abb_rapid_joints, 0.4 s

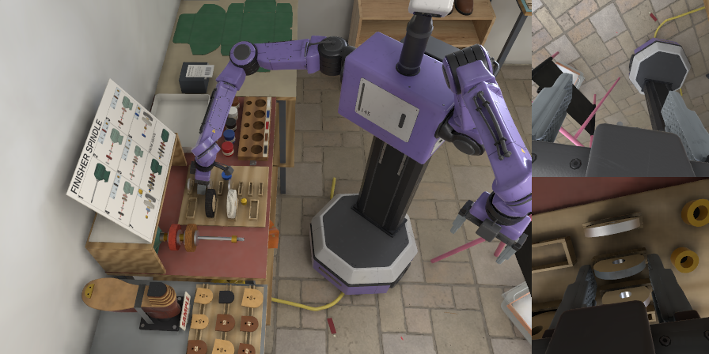R joints 82 60 73 82 55 75 -122, 558 -420 32, 13 -16 -98, -77 -64 0, 55. L joints 162 -16 -48 88 60 -111 -9, 423 412 492, 0 0 -100, 0 -100 0, 94. Torso joints 796. Camera 1018 396 1347, -40 -42 -82, -69 73 -4
T_ROB_R: MoveAbsJ [82.0,59.7,73.5,82.4,55.2,74.8,-122.0], vmax, fine, tool0;
T_ROB_R: g_MoveTo 54.7;
T_ROB_L: MoveAbsJ [161.8,-16.4,-48.1,88.1,60.4,-111.1,-8.8], vmax, fine, tool0;
T_ROB_L: g_MoveTo 94.0;
Set_torso [796.1];

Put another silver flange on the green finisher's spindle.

T_ROB_R: MoveAbsJ [81.5,59.3,73.4,81.8,55.4,74.2,-121.9], vmax, fine, tool0;
T_ROB_R: g_MoveTo 35.8;
T_ROB_L: MoveAbsJ [161.8,-16.3,-48.1,88.1,60.4,-111.1,-8.8], vmax, fine, tool0;
